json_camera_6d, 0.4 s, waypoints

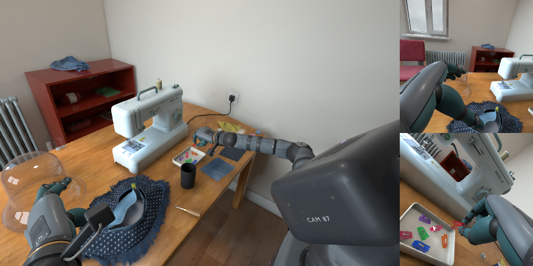R -16 50 995, -33 46 82, -68 -72 13, 0, tips 16 38 124, 16 55 125, 6 45 63, -10 43 56, -22 41 51. L -231 136 412, 4 9 100, 82 56 -8, 96, tips 15 12 123, 21 -106 124, 4 -106 125, -13 -107 122, -28 -104 102. Camera 686, 7 -84 -54
{"right": {"position": [-0.016, 0.050, 0.995], "rotation": [-0.657, 0.510, -0.556, -0.676, -0.724, 0.134], "gripper": 0.000, "thumb": [0.016, 0.038, 0.124], "index": [0.016, 0.055, 0.125], "middle": [0.006, 0.045, 0.063], "ring": [-0.010, 0.043, 0.056], "little": [-0.022, 0.041, 0.051]}, "left": {"position": [-0.231, 0.136, 0.412], "rotation": [0.565, -0.824, 0.050, 0.824, 0.560, -0.081], "gripper": 0.096, "thumb": [0.015, 0.012, 0.123], "index": [0.021, -0.106, 0.124], "middle": [0.004, -0.106, 0.125], "ring": [-0.013, -0.107, 0.122], "little": [-0.028, -0.104, 0.102]}}

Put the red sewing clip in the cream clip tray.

{"right": {"position": [-0.017, 0.063, 1.006], "rotation": [-0.658, 0.511, -0.553, -0.676, -0.724, 0.134], "gripper": 0.000, "thumb": [0.019, 0.064, 0.113], "index": [0.022, 0.028, 0.112], "middle": [0.006, 0.044, 0.063], "ring": [-0.010, 0.043, 0.056], "little": [-0.021, 0.041, 0.051]}, "left": {"position": [-0.231, 0.136, 0.411], "rotation": [0.565, -0.824, 0.049, 0.824, 0.561, -0.080], "gripper": 0.096, "thumb": [0.015, 0.012, 0.123], "index": [0.021, -0.106, 0.124], "middle": [0.004, -0.106, 0.125], "ring": [-0.013, -0.107, 0.122], "little": [-0.028, -0.104, 0.102]}}
